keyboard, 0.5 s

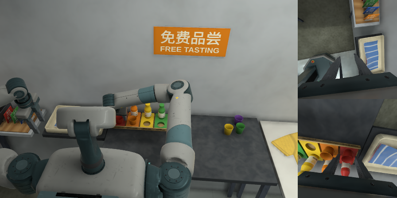R -184 1026 1089, 4 87 50, -100 0 9, 59. L -537 888 896, 2 98 18, 9 -18 98, 59. Base. Camera 1076, -1 63 77, 100 1 0

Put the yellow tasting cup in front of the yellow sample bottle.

R> r41 s24
